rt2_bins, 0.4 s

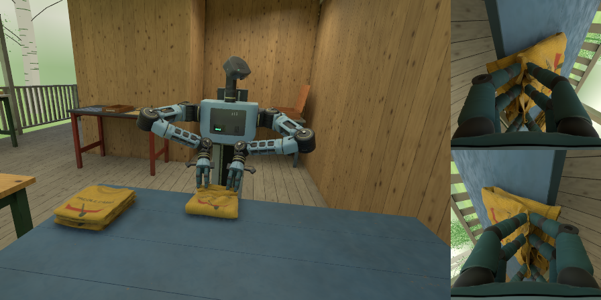R 418 -68 44, 73 12 -67, -67 -1 -74, 0, tips 18 -4 132, 19 12 131, -19 11 131, -19 -4 131. L 417 69 44, 74 -12 -66, 67 1 74, 1, tips 19 5 132, 19 -12 130, -19 -13 129, -19 2 130. Base. Camera 1422 135 533, -95 -10 -29, -12 99 6

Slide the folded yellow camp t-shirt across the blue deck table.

0 120 127 127 128 131 128 255 128 128 128 128 128 128 128 128 128 128 128 128 120 128 127 128 132 128 255 128 128 128 128 128 128 128 128 128 128 128 128 128 128 128
